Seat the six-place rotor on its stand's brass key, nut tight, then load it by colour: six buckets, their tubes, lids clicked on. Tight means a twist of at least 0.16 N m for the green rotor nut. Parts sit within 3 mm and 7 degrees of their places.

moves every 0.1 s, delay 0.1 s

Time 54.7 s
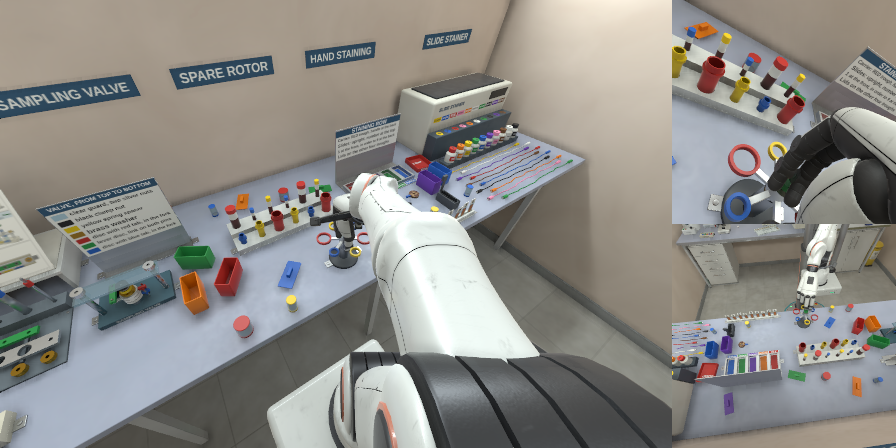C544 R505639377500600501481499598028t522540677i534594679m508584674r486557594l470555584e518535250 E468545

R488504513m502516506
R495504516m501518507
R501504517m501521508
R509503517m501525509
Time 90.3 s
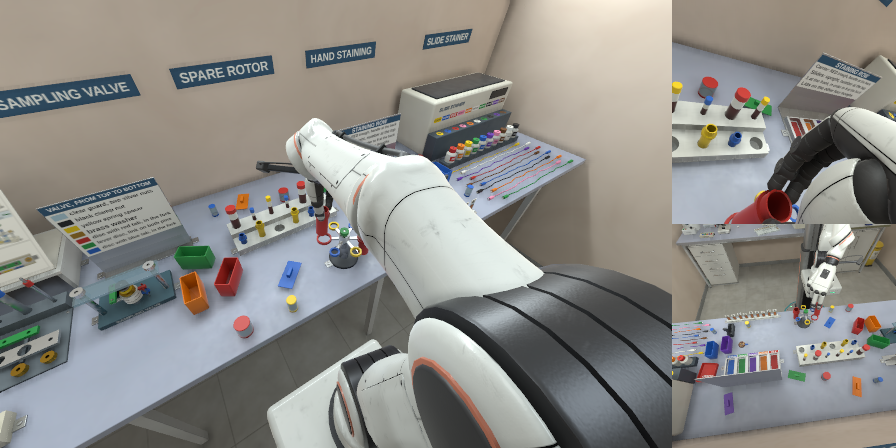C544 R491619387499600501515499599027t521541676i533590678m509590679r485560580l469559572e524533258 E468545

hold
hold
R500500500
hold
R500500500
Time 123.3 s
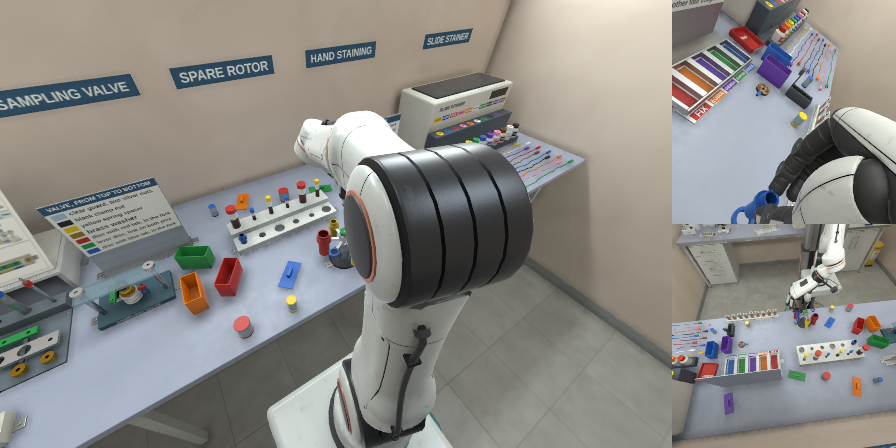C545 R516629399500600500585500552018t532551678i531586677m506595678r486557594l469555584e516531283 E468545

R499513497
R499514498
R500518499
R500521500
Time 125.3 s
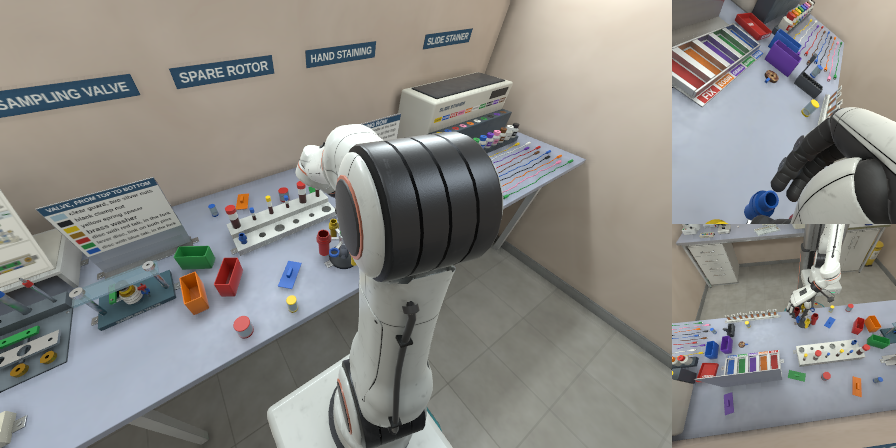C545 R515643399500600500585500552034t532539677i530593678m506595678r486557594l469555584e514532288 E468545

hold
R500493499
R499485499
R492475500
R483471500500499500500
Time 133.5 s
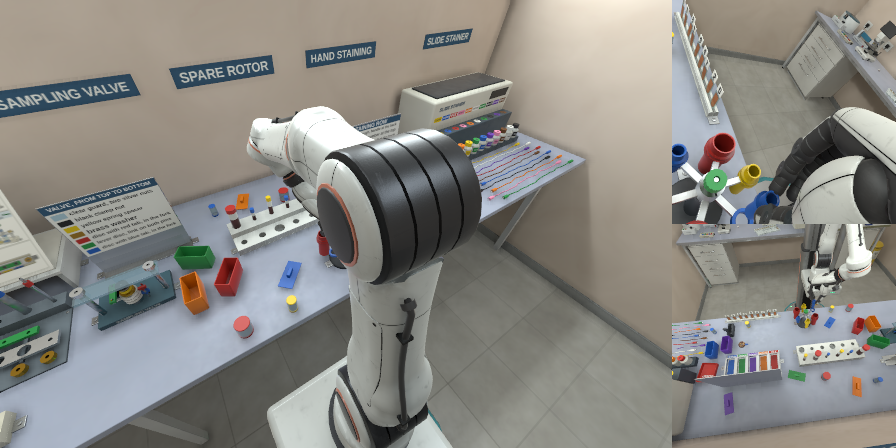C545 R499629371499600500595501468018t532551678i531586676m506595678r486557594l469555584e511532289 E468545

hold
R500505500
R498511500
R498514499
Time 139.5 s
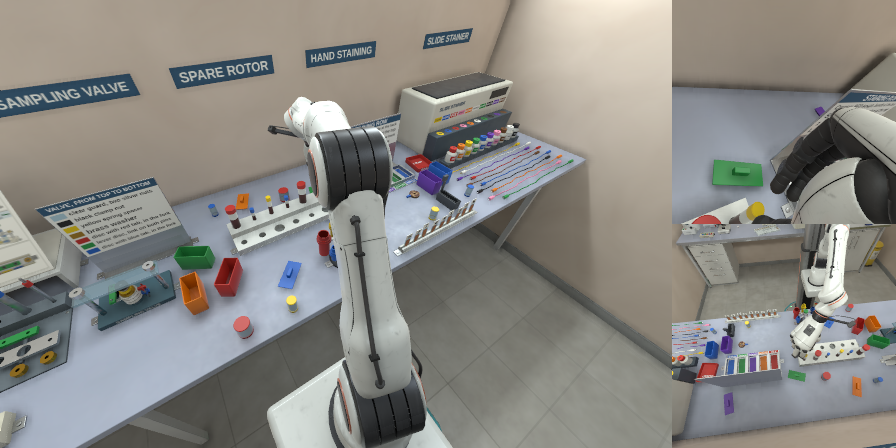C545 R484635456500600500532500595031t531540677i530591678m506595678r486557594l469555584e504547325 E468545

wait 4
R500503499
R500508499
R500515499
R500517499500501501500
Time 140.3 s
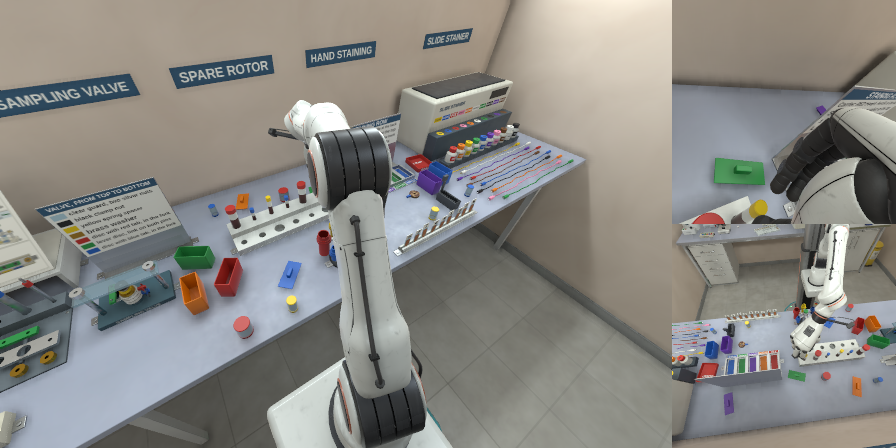C545 R484637456500600500532500595031t531540677i530591678m506595678r486557594l469555584e504548326 E468545

R500516499
R500511499
R500505499
hold
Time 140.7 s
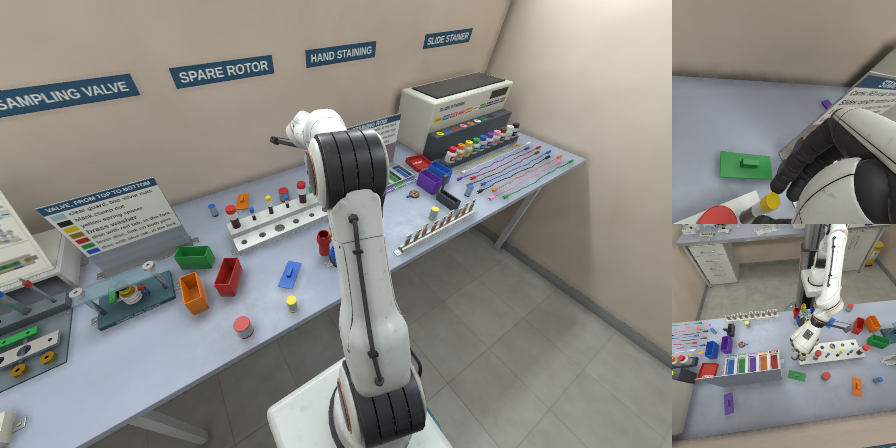C545 R484644456500600500533500595031t531540677i530591678m506595678r486557594l469555584e504549327 E468545

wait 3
Rt499506500i501497500
Rt498505501i501493498
Rt499505501i501493498
Rt500507500i500493498
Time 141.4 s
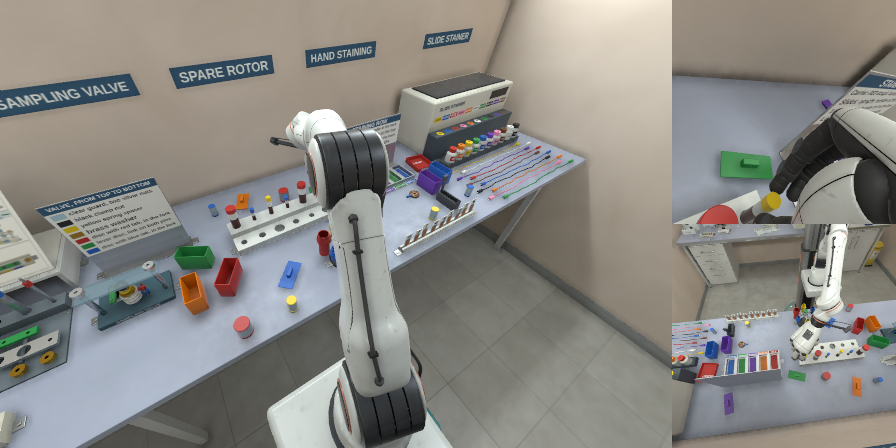C545 R484644456500600500533500595026t530544677i530588678m506595678r486557594l469555584e504549327 E468545

Rt501508499i500493498
Rt501510498i500493497
Rt502513497
Ri499494498
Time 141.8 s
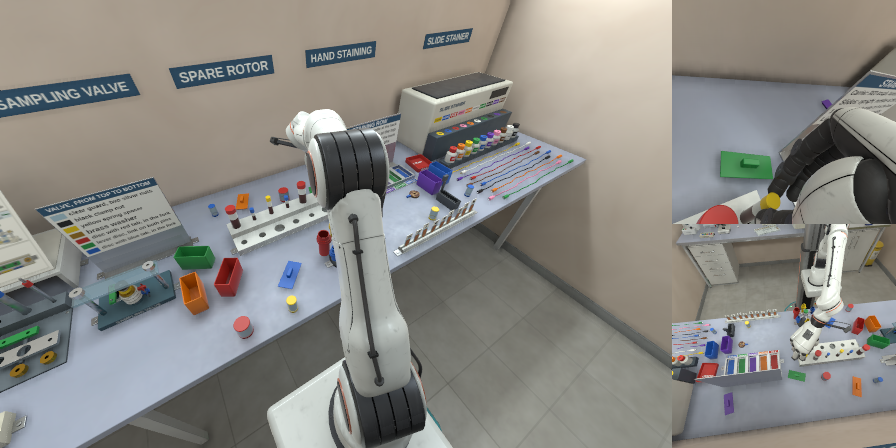C545 R484644456500600500533500595019t530548678i531583676m506595678r486557594l469555584e504549327 E468545

Rt502513497
hold
hold
hold
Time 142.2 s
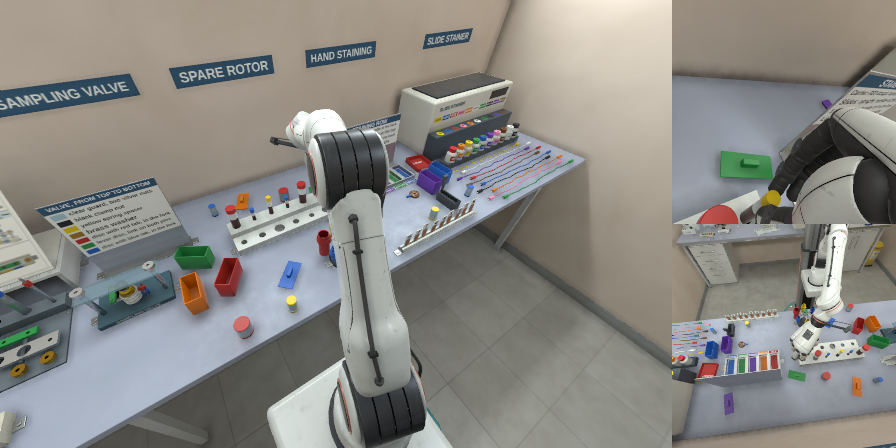C545 R484644456500600500533500595017t531551678i531585677m506595678r486557594l469555584e504549327 E468545

R501492499
R501484499
R501471498500499500500
R502463493
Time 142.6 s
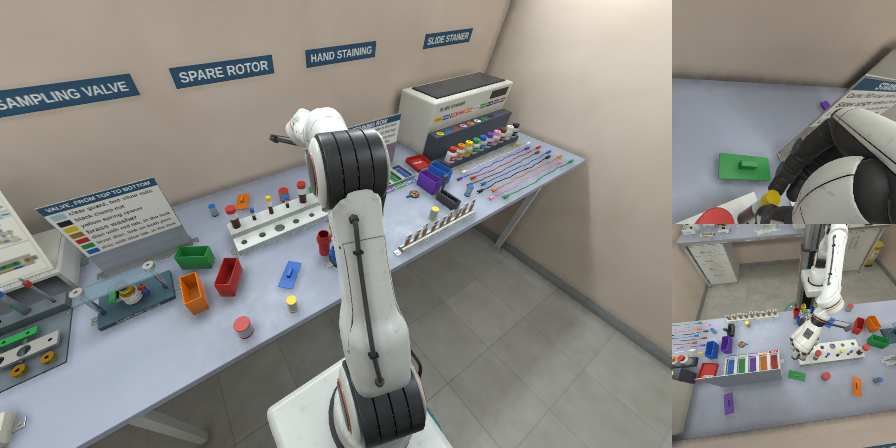C545 R484641456499600500533500594017t531552678i531585677m506595678r486557594l469555584e504548326 E468545

R507466477500496500500
R512474461500493500500
R515480452500491500500
R515481450500491500500
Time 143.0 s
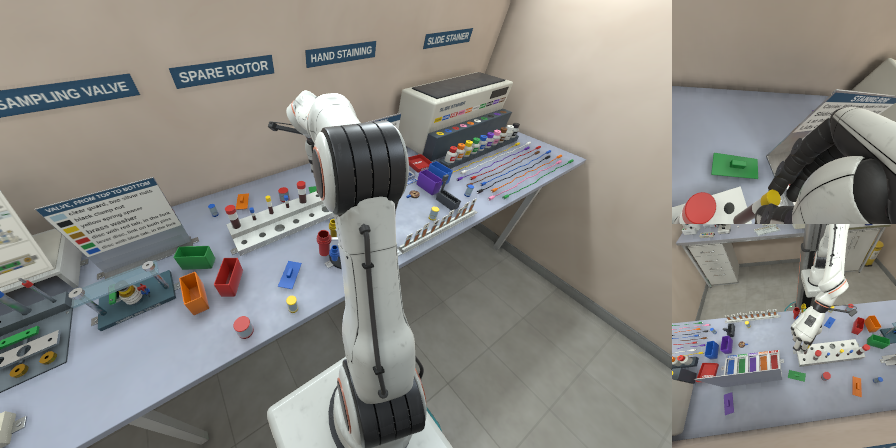C545 R487627447500600500527500596017t531552678i531585677m506595678r486557594l469555584e507541315 E468545

R515482450499491500500
R515483450499491500500
R516483450499491500500
R515482450498491500500
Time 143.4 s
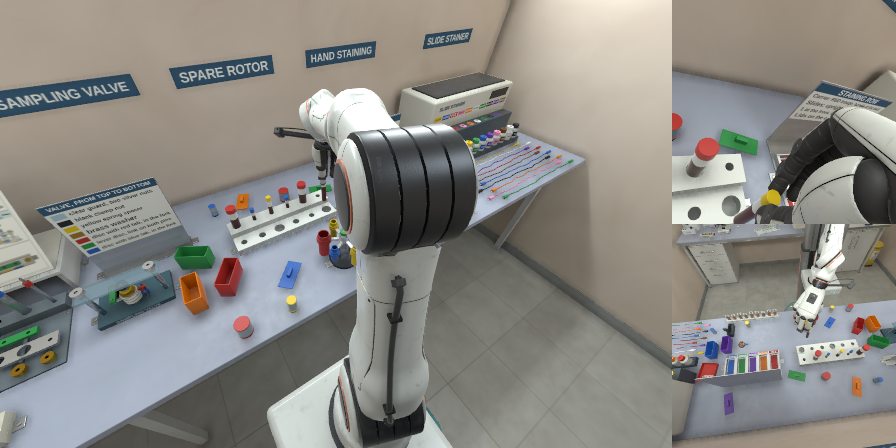C545 R493619425500600502513498599017t531552678i531585677m506595678r486557594l469555584e514533292 E468545

R514483453498491500500
R513486458498492500500
R510492470498495500500
R505499484498497500500
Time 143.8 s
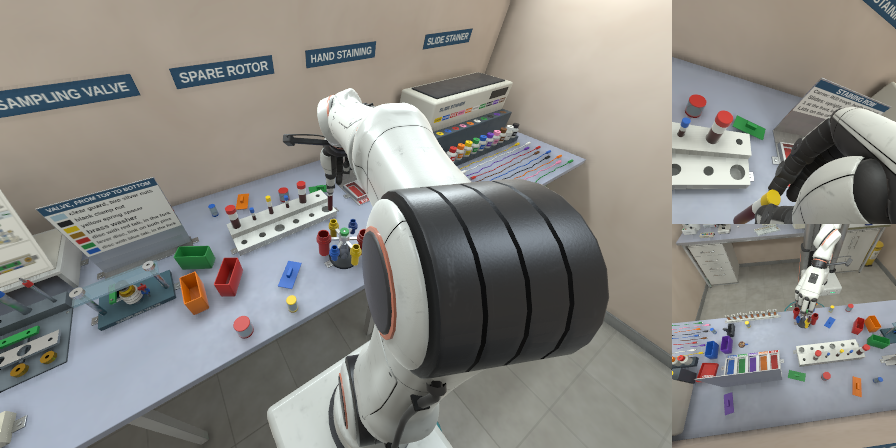C545 R499612405500600502500498600017t531552678i531585677m506595678r486557594l469555584e518531271 E468545

R502502493
hold
hold
hold
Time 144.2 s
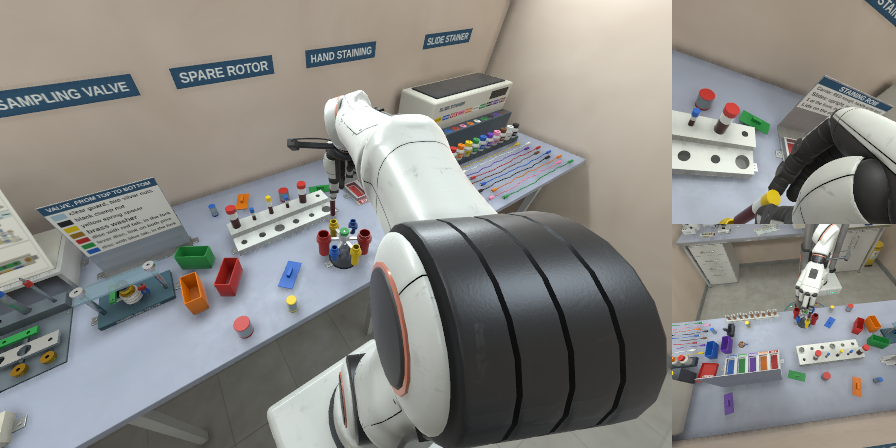C545 R500612401500600500498500600017t531552678i531585677m506595678r486557594l469555584e519531267 E468545

hold
hold
R501500500
hold
hold
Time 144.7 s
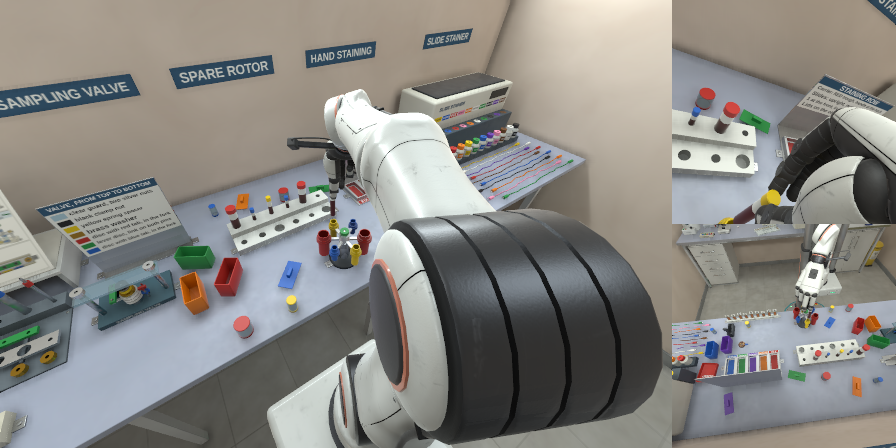C545 R500612401500600500498500600017t531552678i531585677m506595678r486557594l469555584e519531267 E468545

hold
R500504499501500500500
R500509498
R501512497501500500500
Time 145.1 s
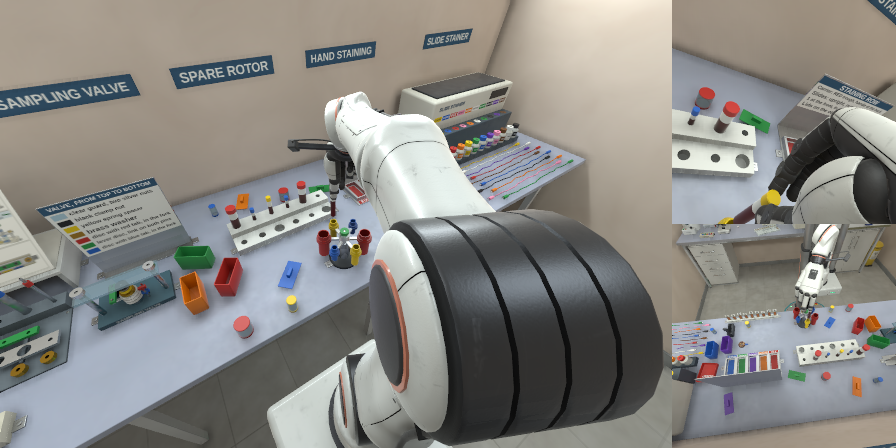C545 R500614401500600500498500600017t531552678i531585677m506595678r486557594l469555584e519531267 E468545

R501513498
R501515499501500501500
R500516500
R501521499
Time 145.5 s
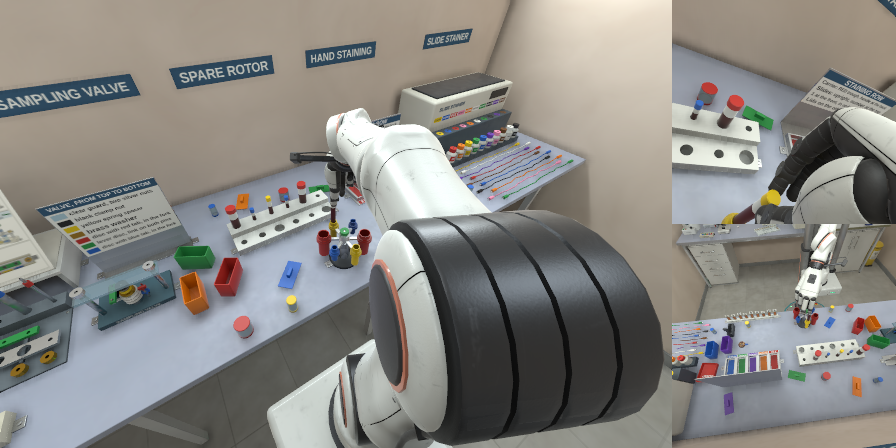C545 R501620400499600501498499600017t531552678i531585677m506595678r486557594l469555584e519531267 E468545

R501527499
R501530499
R500528500
R500521500
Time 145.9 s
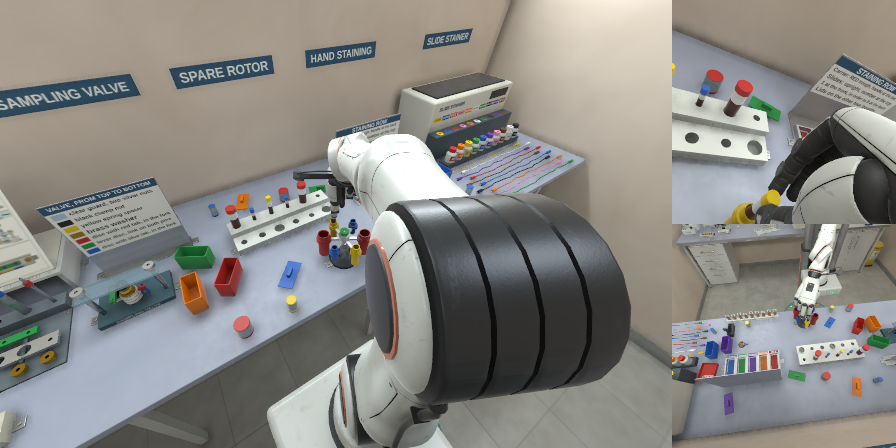C545 R501632400499600501497499600017t531552678i531585677m506595678r486557594l469555584e518531270 E468545

R500514499
R501505499
R501501499
hold
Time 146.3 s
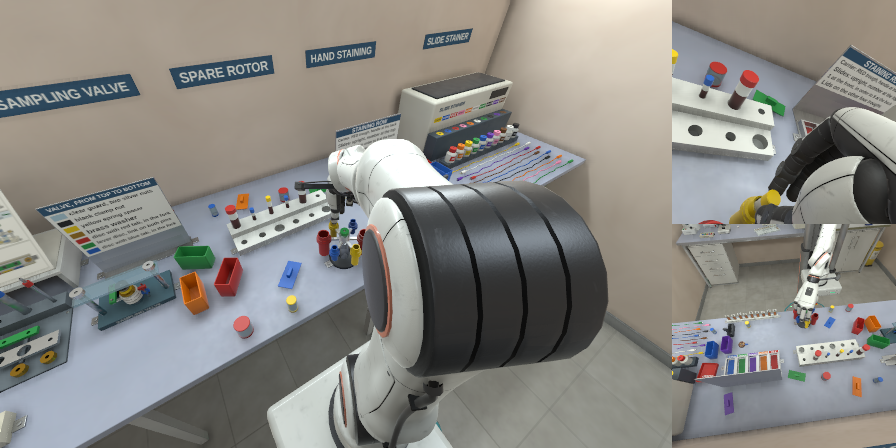C545 R501637400499600502497498600017t531552678i531585677m506595678r486557594l469555584e518531273 E468545

hold
Rt506496499i499503500
Rt508497499
Rt508497498i499503500
Rt502495499i500503500
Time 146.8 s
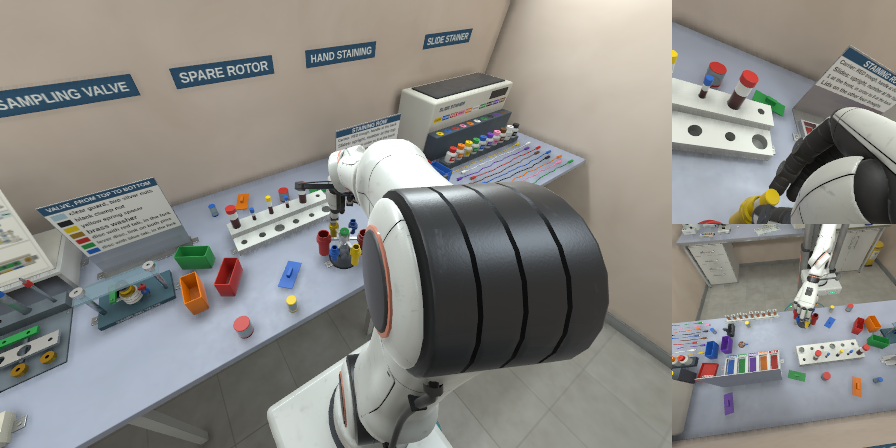C545 R501637400499600502497498600020t536549677i530588677m506595678r486557594l469555584e518531273 E468545

R500500500t495494500i500504500
Rt492492501i500503501
Ri500501501
Rt496497501
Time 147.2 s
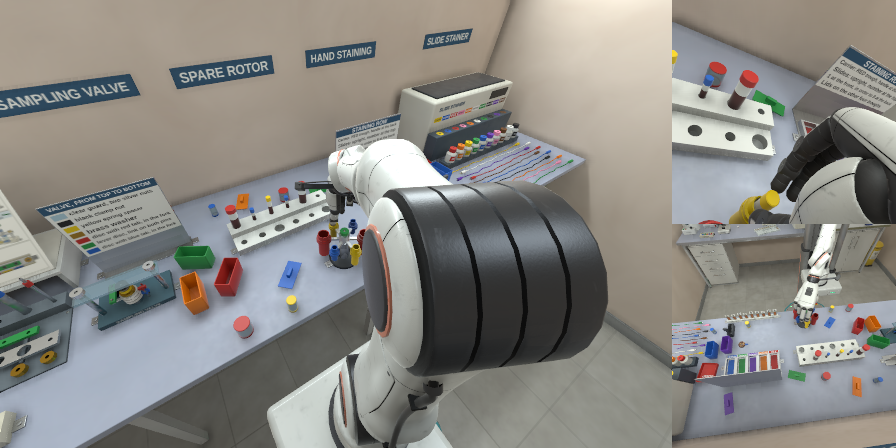C545 R501637400499600502497498600029t534543677i530592677m506595678r486557594l469555584e518531273 E468545

hold
Rt499500500
hold
hold
R500493500
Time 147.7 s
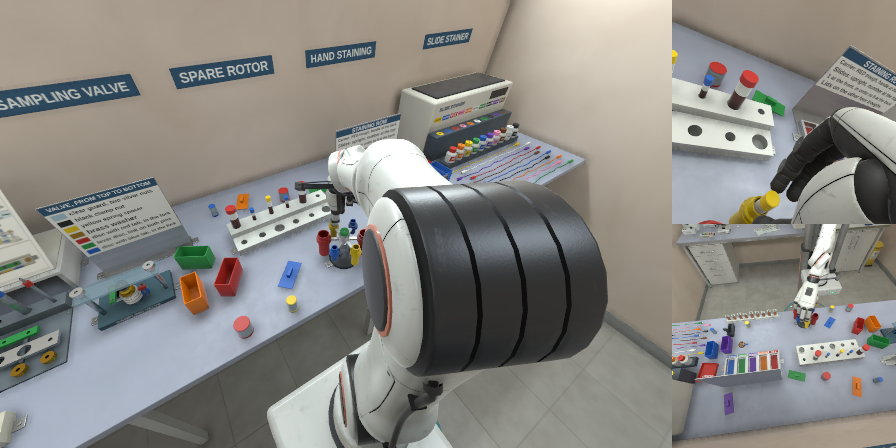C545 R501637400499600502497498600032t531540677i530591678m506595678r486557594l469555584e518531273 E468545

R498485501
R490479505
R479479510500498500500
R466488518499497499500
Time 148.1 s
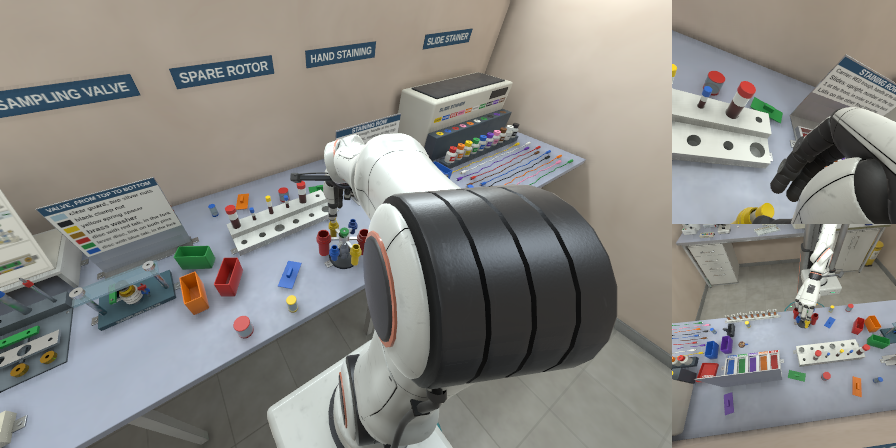C545 R498631402499600502497498600032t531540677i530591678m506595678r486557594l469555584e518531272 E468545

R457500523499496499500
R452506525500496500500
R452506525500496501500
R452505525500496501500
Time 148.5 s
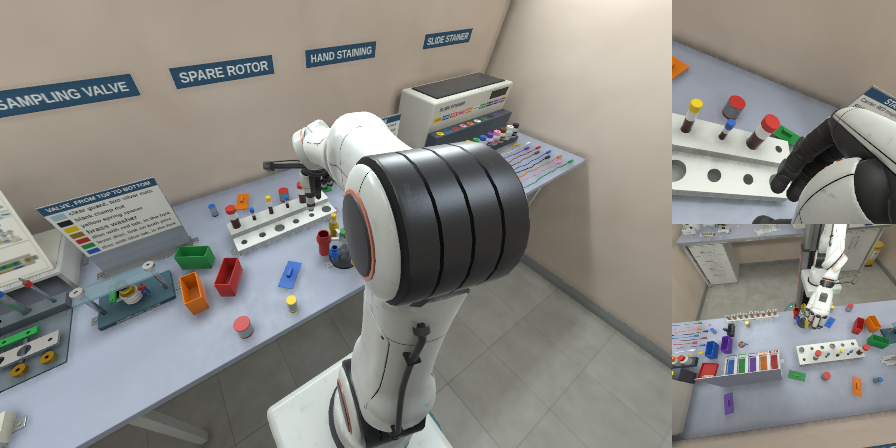C545 R479630412501600500491500600032t531540677i530591678m506595678r486557594l469555584e515531284 E468545

R453505525501496501500
R452505525501496501500
R454505524501496501500
R455504524501496501500
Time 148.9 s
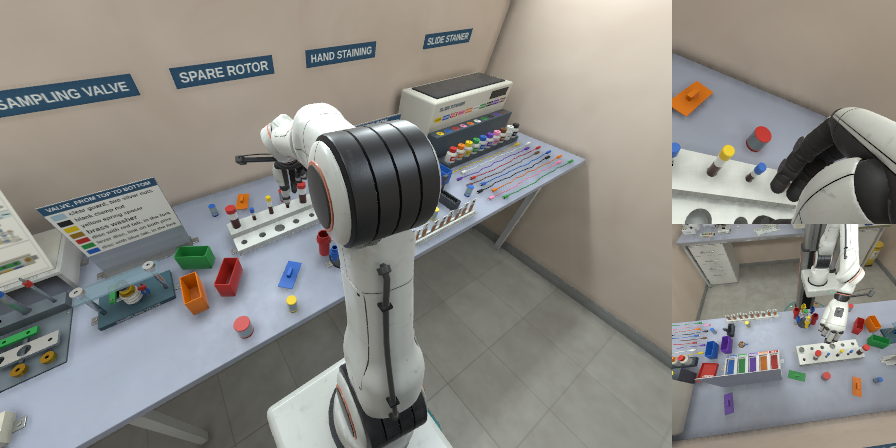C545 R458633423501600499485501599032t531540677i530591678m506595678r486557594l469555584e508535299 E468545

R461504521501496501500
R472502515
R483501509501498502500
R494499503
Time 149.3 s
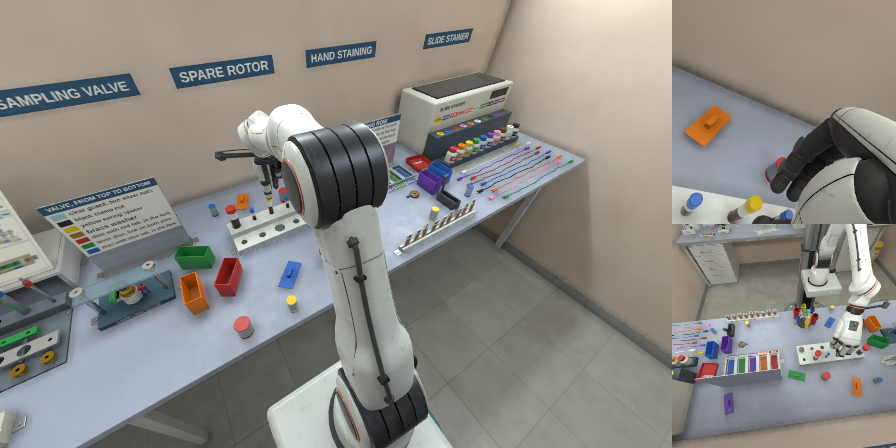C545 R443634431501600499481501598032t531540677i530591678m506595678r486557594l469555584e500540311 E468545

R500499501501500501500
hold
hold
hold
hold
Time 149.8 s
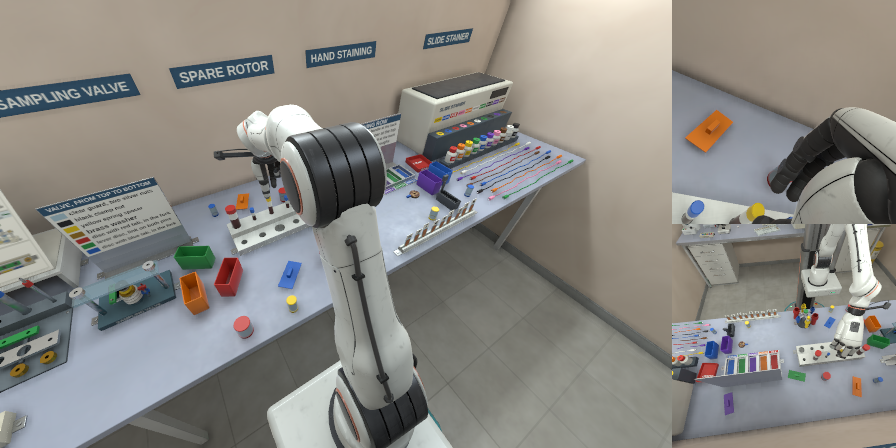C545 R442634432500600500480500598032t531540677i530591678m506595678r486557594l469555584e499541312 E468545

R501499499
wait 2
R501503499
R501508499
R500515499
R500518499
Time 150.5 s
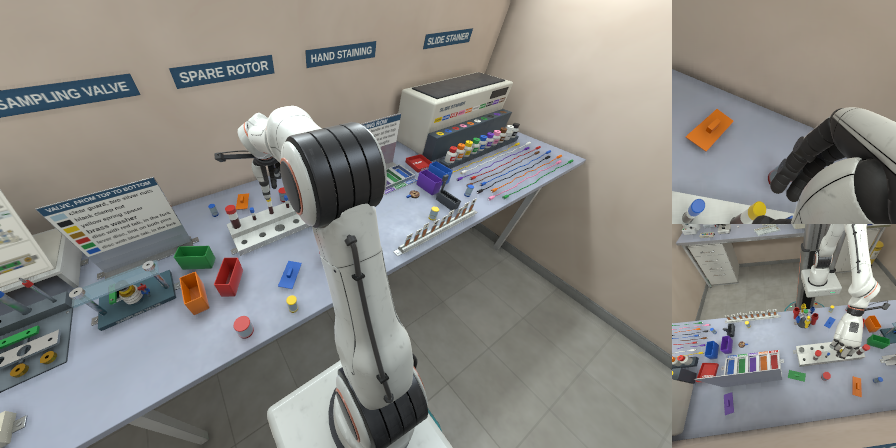C545 R442636431500600500480500598032t531540677i530591678m506595678r486557594l469555584e499541312 E468545

R501515499
R501510499
R501505499
hold
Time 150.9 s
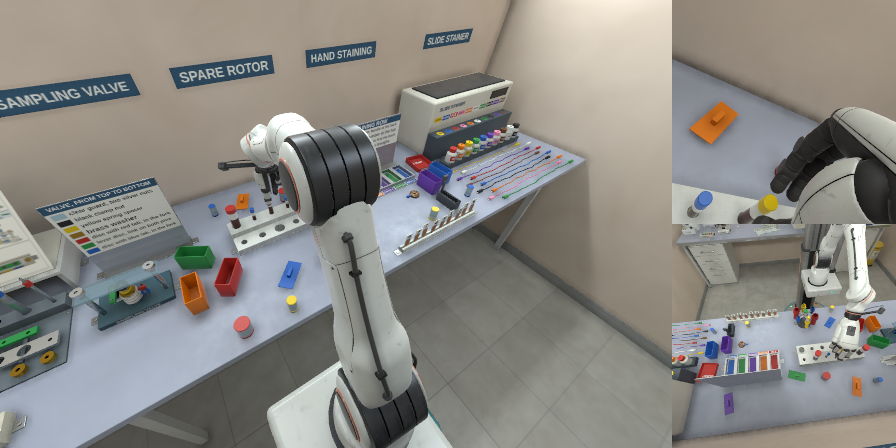C545 R442643431500600500480500598032t531540677i530591678m506595678r486557594l469555584e498542314 E468545

hold
hold
Rt499505501i501493498
hold
Rt499506500i501493498
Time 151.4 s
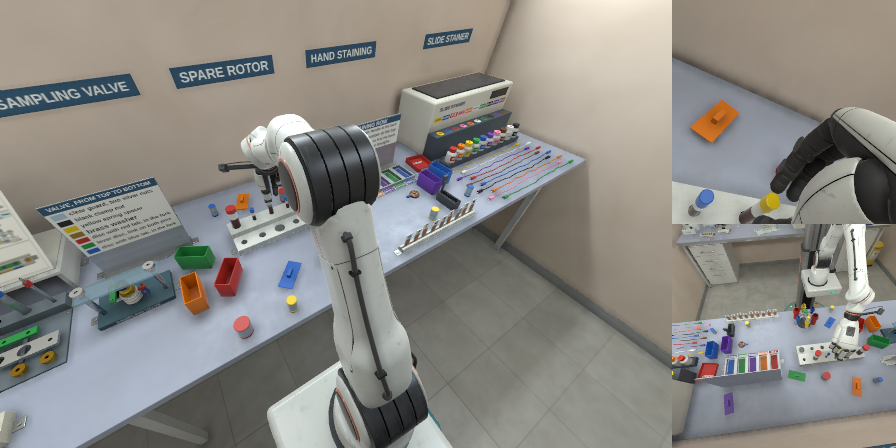C545 R442643431500600500480500598030t530541677i530590677m506595678r486557594l469555584e498542314 E468545

Rt500509499i500493498
Rt500508499i499493498
Rt501509499i499493498
Rt502511498
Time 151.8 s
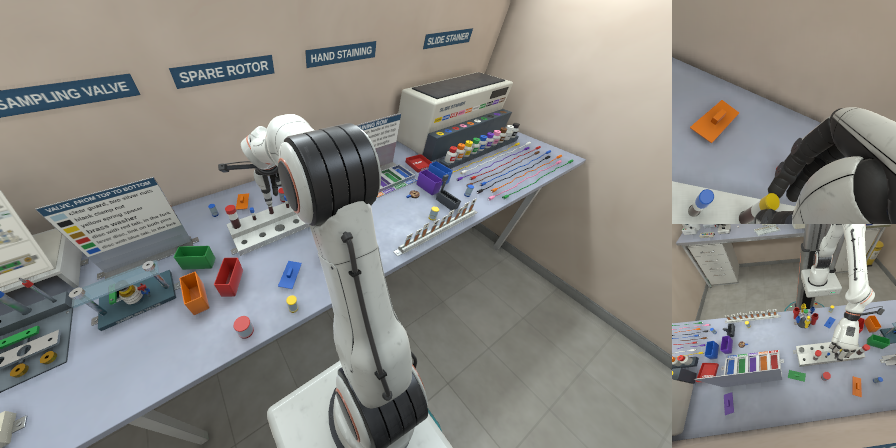C545 R442643431500600500480500598020t530548678i531583675m506595678r486557594l469555584e498542314 E468545

Rt502513497
Rt502513497
Rt502512497
hold
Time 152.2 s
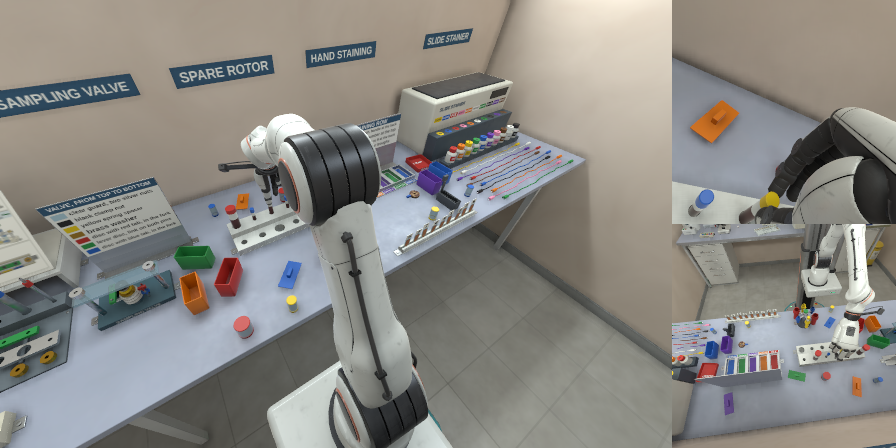C545 R442643431500600500480500598018t530550678i531584676m506595678r486557594l469555584e498542314 E468545

hold
R501494499
R501486499
R501473499
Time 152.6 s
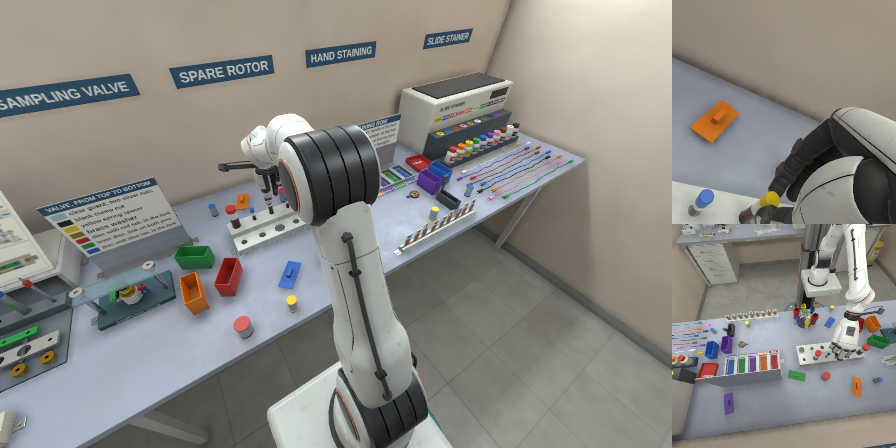C545 R442643431500600500480500598018t531550678i531584676m506595678r486557594l469555584e498542314 E468545

R504464497
R517466488500497500500
R531475477499494500500
R538481471499492500500
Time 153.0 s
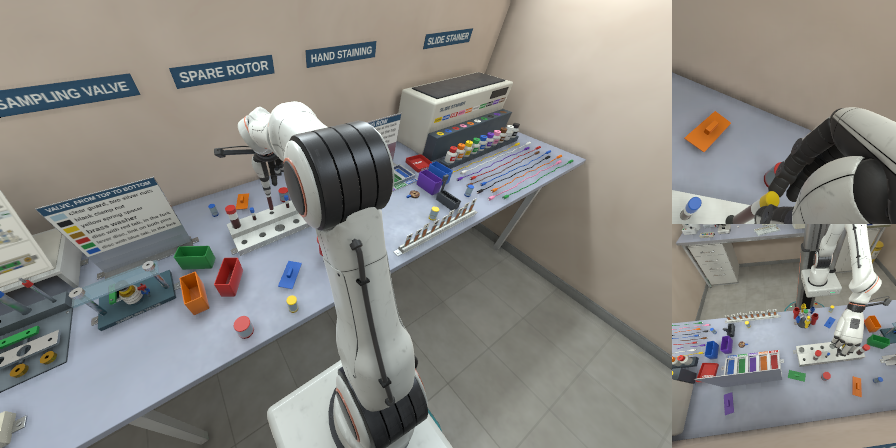C545 R445630429500600501479500598018t531551678i531584676m506595678r486557594l469555584e502539308 E468545

R540483470500492500500
R541485470499492500500
R541485469499492500500
R541484469499492500500
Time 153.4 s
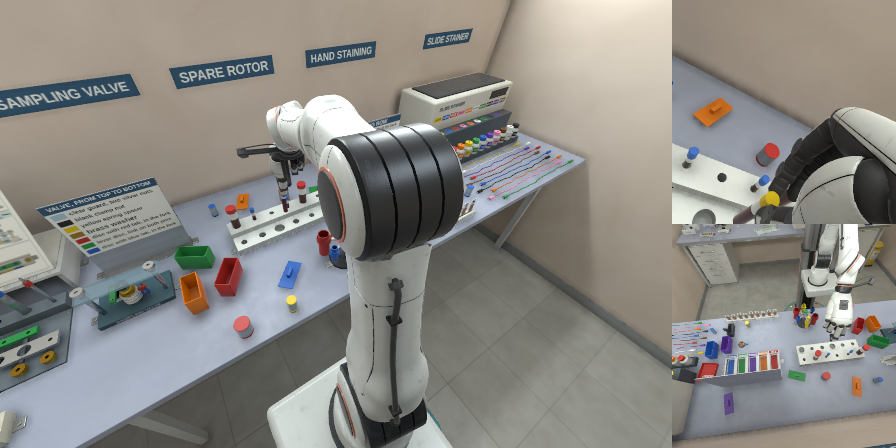C545 R461623417500600501467499595018t531551678i531584676m506595678r486557594l469555584e511533293 E468545

R541484469499492500500
R542485469498491499500
R541485470498492499500
R541485469499492500500
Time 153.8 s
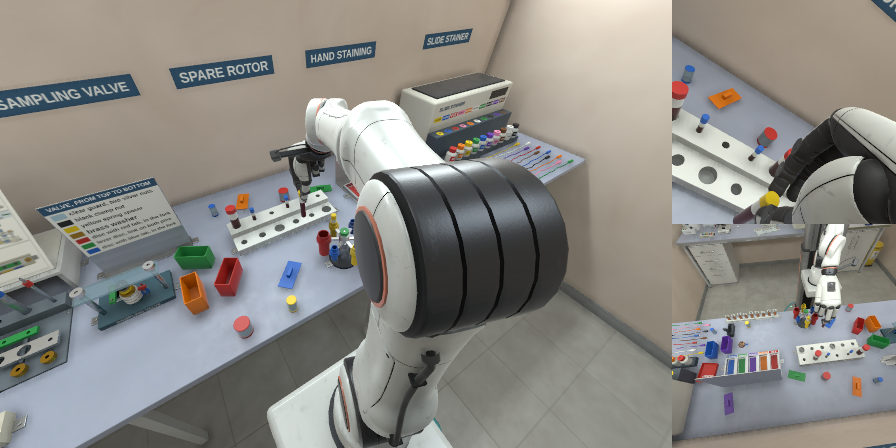C545 R479616404500600501456499590018t531551678i531584676m506595678r486557594l469555584e517531276 E468545

R541485469499492500500
R541485469498492499500
R541485470498492499500
R541485470498492499500
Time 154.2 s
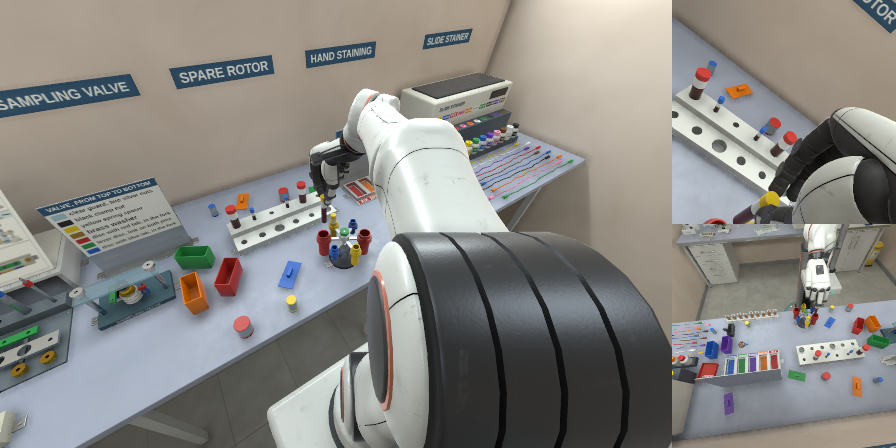C545 R496610391499600501446498584018t531551678i531584676m506595678r486557594l469555584e517532263 E468545

R540489471498492499500
R535502474498493499500
R528514480498494499500
R516518489
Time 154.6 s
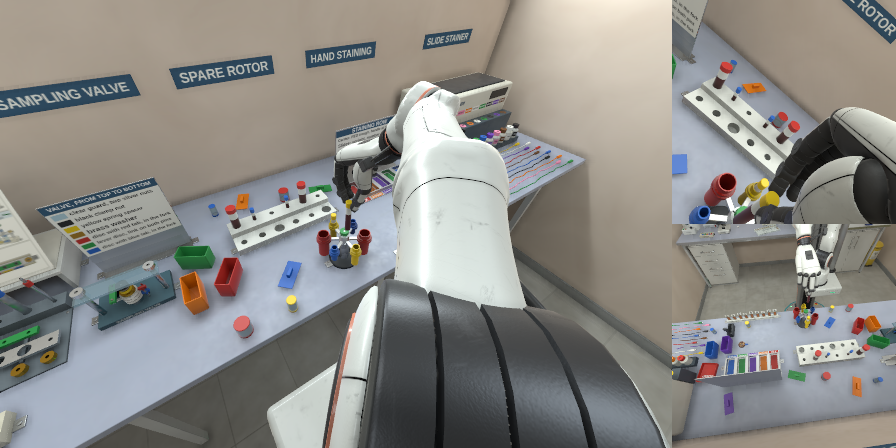C545 R512606378499600502436498577018t531551678i531584676m506595678r486557594l469555584e512533256 E468545

R506516496
R502510499
hold
hold
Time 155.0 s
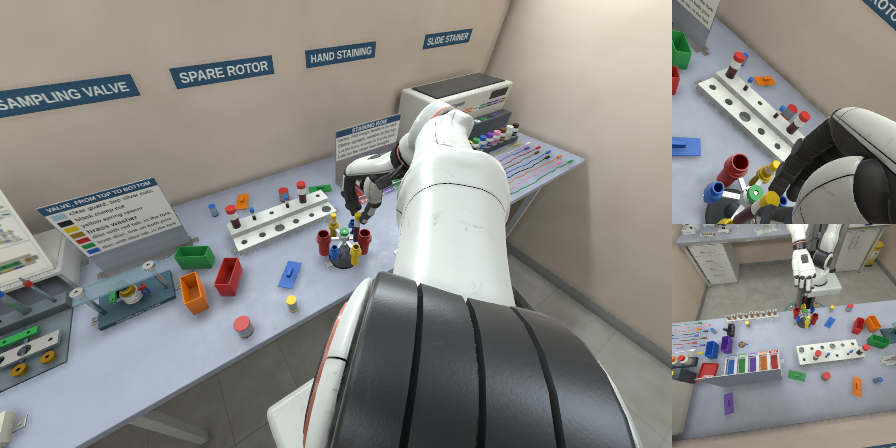C545 R517612375500600500434499575018t531551678i531584676m506595678r486557594l469555584e511533257 E468545

hold
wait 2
R499500500
hold
hold
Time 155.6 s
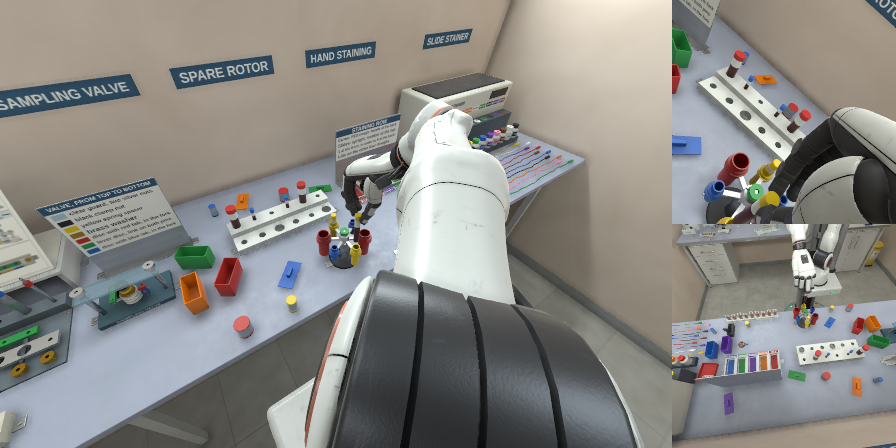C545 R517612375500600500434500575018t531551678i531584676m506595678r486557594l469555584e511533257 E468545

R500500500
hold
R500501500
R501504500
R502509501
R502512501
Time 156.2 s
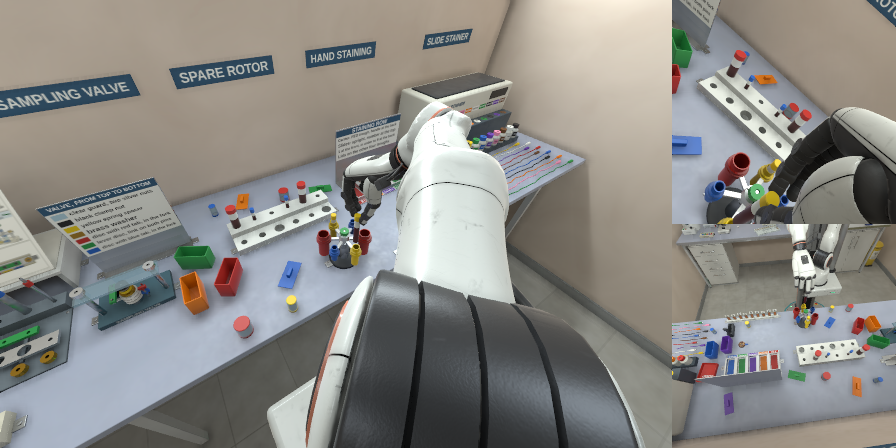C545 R517613375500600500434500575018t531551678i531584676m506595678r486557594l469555584e511533257 E468545

R502514500499500500500
R501515500
R500516500
R500521499
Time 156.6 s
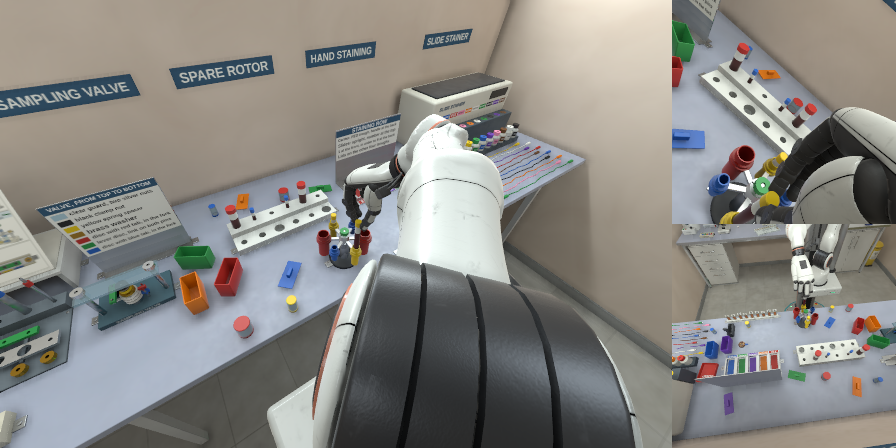C545 R517619376500600499434501575018t531551678i531584676m506595678r486557594l469555584e512533259 E468545

R500527499
R500530500
R500529499
R500522499
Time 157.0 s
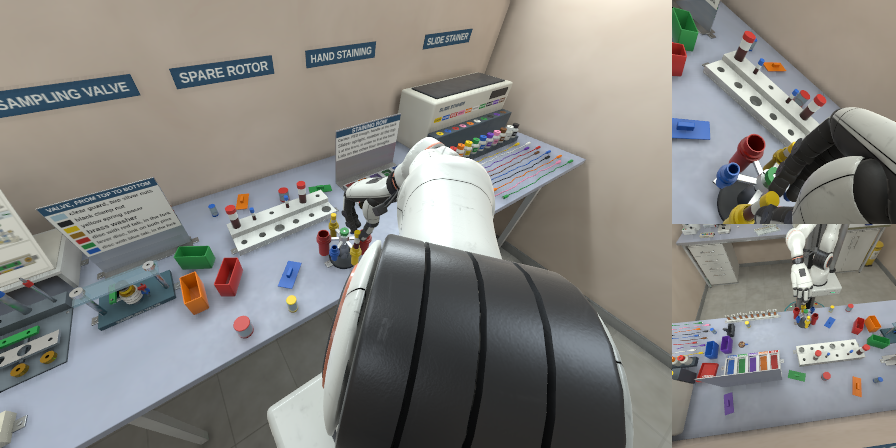C545 R517630375500600499434501575018t531551678i531584676m506595678r486557594l469555584e513532262 E468545

R500513499
R500506500
hold
hold
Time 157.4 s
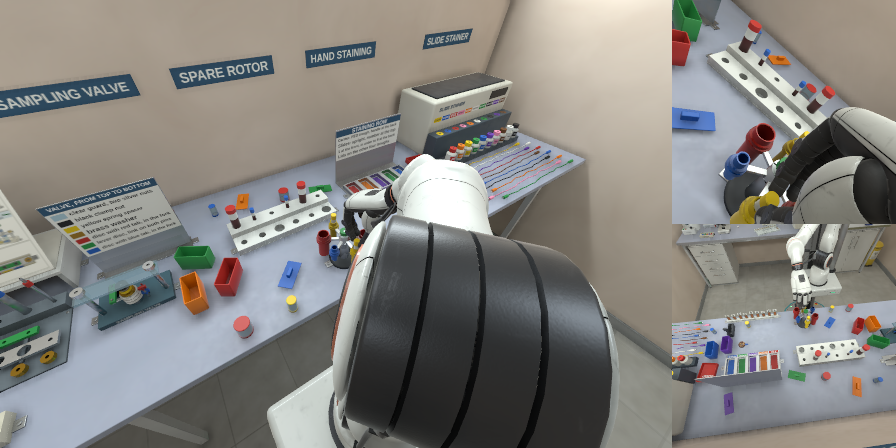C545 R517637375500600499434501575018t531551678i531584676m506595678r486557594l469555584e514532265 E468545

hold
Rt506496499i499503500
Rt508497499
Rt508497498i499503500
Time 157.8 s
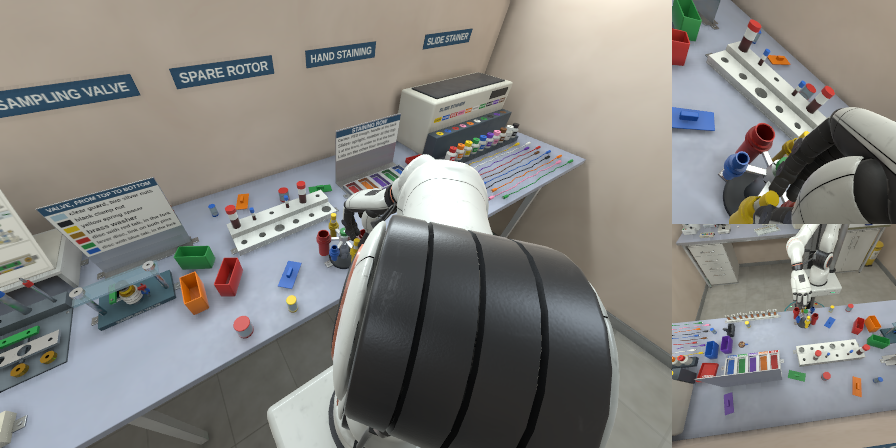C545 R517637375500600499434501575020t534549678i530586676m506595678r486557594l469555584e514532265 E468545

Rt502495499i500503500
Rt495494500i500505500
Rt492493501i500504501
Ri500501501
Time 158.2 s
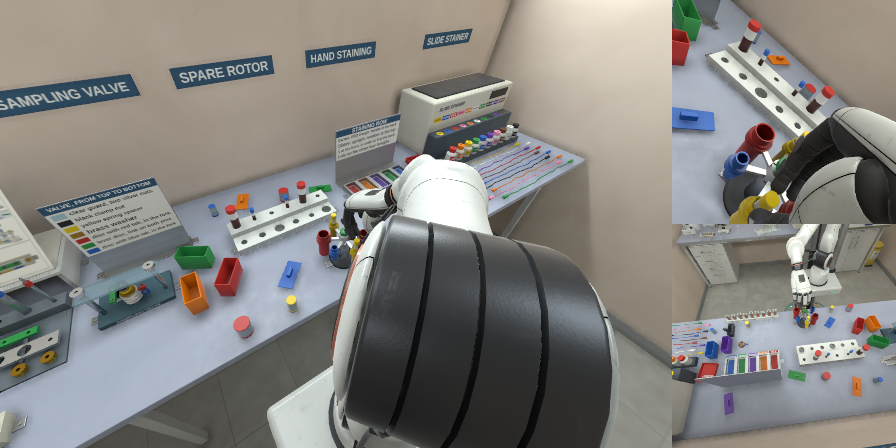C545 R517637375500600499434501575028t536543677i530591676m506595678r486557594l469555584e514532265 E468545

Ri500498500
Rt498499500i500499501
Rt499500500
hold
Ri500501500
R500499499
R500494500
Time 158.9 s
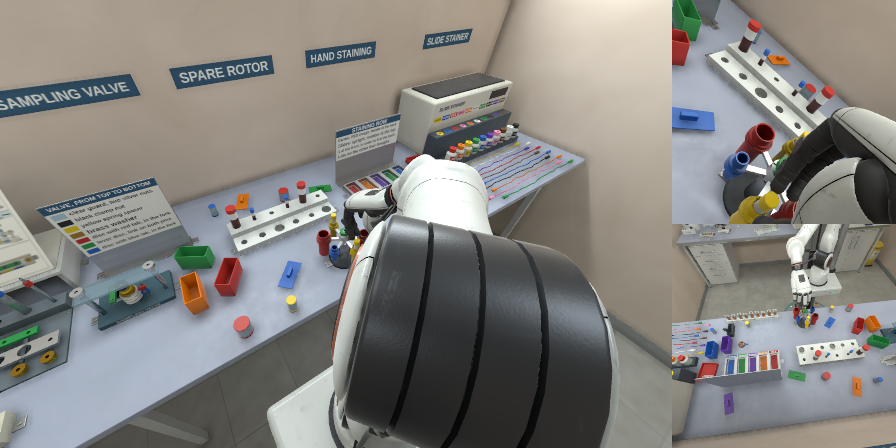C545 R517637375500600499434501575032t531540677i530591678m506595678r486557594l469555584e514532265 E468545

R499486500
R492476502500499500500
R483472504500497500500
R468485508500496500500
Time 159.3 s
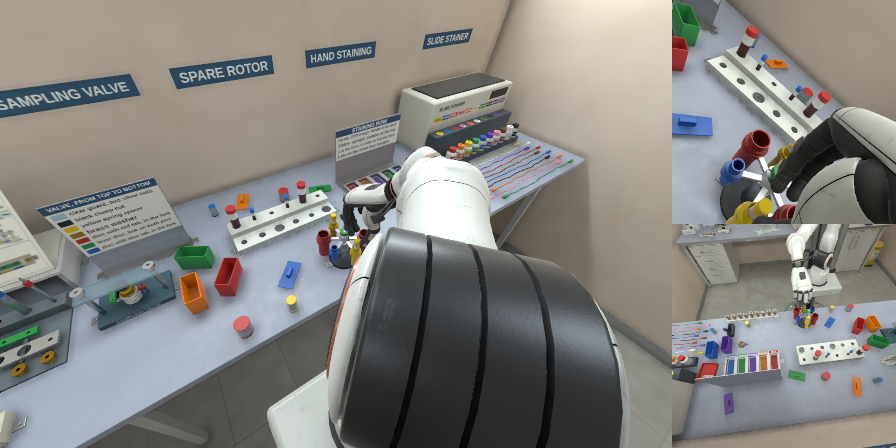C545 R516631376500600499434500575032t531540677i530592678m506595678r486557594l469555584e513532262 E468545

R456500511500494500500
R450509514500493501500
R451510518500494501500
R455510525501494501500
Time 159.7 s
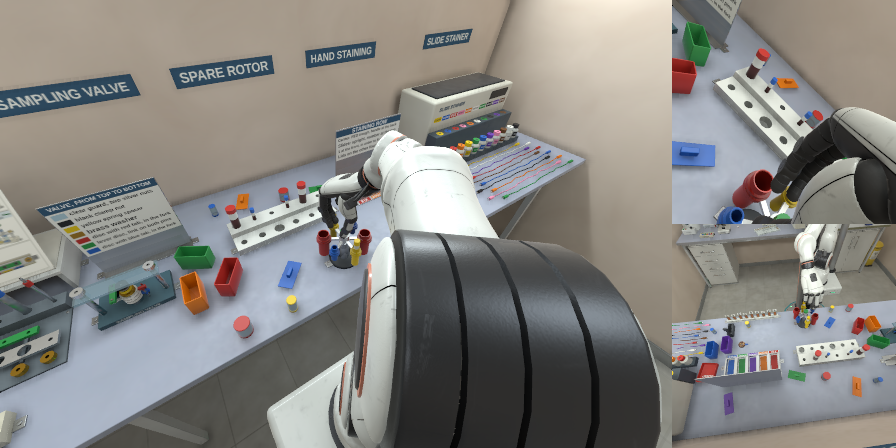C545 R499629380501600499428501569032t531540677i530592678m506595678r486557594l469555584e516532265 E468545

R459510532501494501500
R463510538501494502500
R467509541501495502500
R471508542502495502500
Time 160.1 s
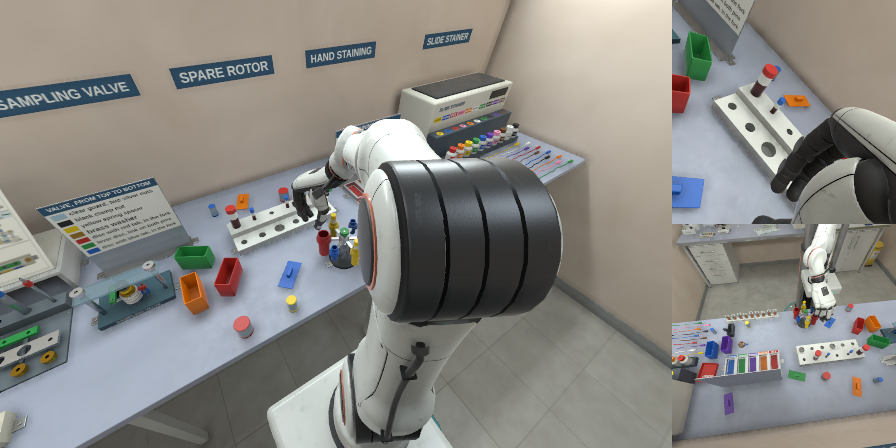C545 R481633393501600498422502562032t531540677i530592678m506595678r486557594l469555584e517531282 E468545

R472508544502495502500
R474508545502495501500
R475508547502496501500
R476507547502496501500
